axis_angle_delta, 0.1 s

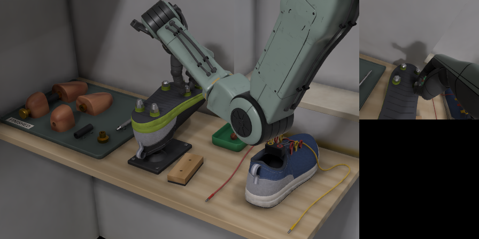R 563 -318 974, 16 -4 -99, -27 -96 -1, 3, tips 18 40 148, 21 71 150, 8 54 76, -13 51 67. Camera -183 850 1647, 48 -73 -49, -85 -53 -4

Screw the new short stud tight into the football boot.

position: 0.1 0.0 0.1; rotation: -0.01 -0.01 -1.00 18.1; gripper: 0.0; thumb: 0.3 1.9 -0.6; index: 0.3 -1.7 -0.7; middle: 0.0 0.0 0.0; ring: 0.0 0.0 0.0
